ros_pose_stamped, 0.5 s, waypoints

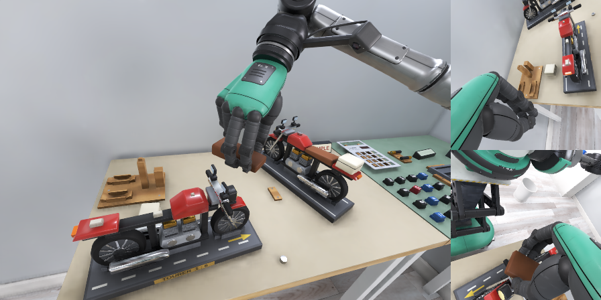R 451 -135 262, 0 0 -100, -65 76 0, 33, tips 15 23 124, 24 70 125, 6 71 125, -10 43 56, -22 41 51. L 468 299 289, -1 -1 -100, -57 82 0, 0, tips 15 -42 124, 24 -50 126, 6 -49 124, -10 -42 60, -21 -40 54. Base. Camera 214 -24 431, 81 -24 -53, -24 -97 7
right_pose: {position: {x: 0.4505, y: -0.1350, z: 0.2618}, orientation: {x: -0.345, y: 0.939, z: 0.001, w: 0.001}}
right_gripper: {position: 0.0325}
right_thumb: {thumb_x: 0.0152, thumb_y: 0.0230, thumb_z: 0.1239}
right_index: {index_x: 0.0239, index_y: 0.0703, index_z: 0.1250}
right_middle: {middle_x: 0.0057, middle_y: 0.0708, middle_z: 0.1248}
right_ring: {ring_x: -0.0100, ring_y: 0.0430, ring_z: 0.0557}
right_little: {little_x: -0.0218, little_y: 0.0414, little_z: 0.0510}
left_pose: {position: {x: 0.4677, y: 0.2987, z: 0.2890}, orientation: {x: 0.300, y: -0.954, z: 0.002, w: 0.003}}
left_gripper: {position: 0.0000}
left_thumb: {thumb_x: 0.0152, thumb_y: -0.0416, thumb_z: 0.1238}
left_index: {index_x: 0.0236, index_y: -0.0502, index_z: 0.1256}
left_middle: {middle_x: 0.0057, middle_y: -0.0494, middle_z: 0.1245}
left_ring: {ring_x: -0.0098, ring_y: -0.0418, ring_z: 0.0599}
left_little: {little_x: -0.0210, little_y: -0.0402, little_z: 0.0545}
base: {forward: 0.0000, left: 0.0000, turn_left: 0.000}

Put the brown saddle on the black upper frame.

right_pose: {position: {x: 0.4646, y: -0.0447, z: 0.2598}, orientation: {x: -0.604, y: 0.797, z: 0.003, w: 0.001}}
right_gripper: {position: 0.0177}
right_thumb: {thumb_x: 0.0171, thumb_y: 0.0443, thumb_z: 0.1179}
right_index: {index_x: 0.0227, index_y: 0.0591, index_z: 0.1221}
right_middle: {middle_x: 0.0054, middle_y: 0.0602, middle_z: 0.1215}
right_ring: {ring_x: -0.0103, ring_y: 0.0424, ring_z: 0.0558}
right_little: {little_x: -0.0211, little_y: 0.0406, little_z: 0.0519}
left_pose: {position: {x: 0.4676, y: 0.2990, z: 0.2886}, orientation: {x: 0.300, y: -0.954, z: 0.002, w: 0.004}}
left_thumb: {thumb_x: 0.0156, thumb_y: -0.0446, thumb_z: 0.1225}
left_index: {index_x: 0.0228, index_y: -0.0478, index_z: 0.1242}
left_middle: {middle_x: 0.0056, middle_y: -0.0481, middle_z: 0.1241}
left_ring: {ring_x: -0.0099, ring_y: -0.0419, ring_z: 0.0595}
left_little: {little_x: -0.0206, little_y: -0.0401, little_z: 0.0546}
base: {forward: 0.0000, left: -0.0001, turn_left: 0.000}
